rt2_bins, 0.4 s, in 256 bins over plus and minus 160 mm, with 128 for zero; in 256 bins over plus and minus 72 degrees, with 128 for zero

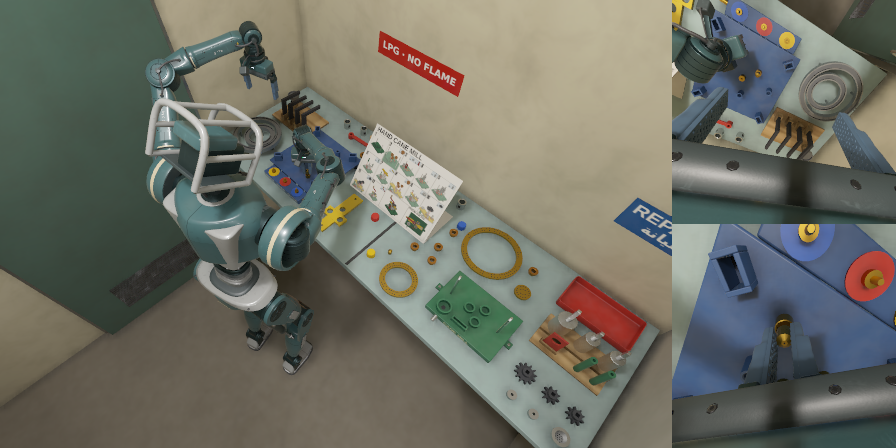R 520 72 922, 0 0 -100, -47 88 0, 15. L 503 221 1285, 0 0 -100, 0 100 0, 110. Base. Camera -346 -629 2153, 47 30 -83, 52 -85 -2

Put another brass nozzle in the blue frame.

0 129 128 125 127 128 128 232 128 128 128 128 128 128 0 128 128 128
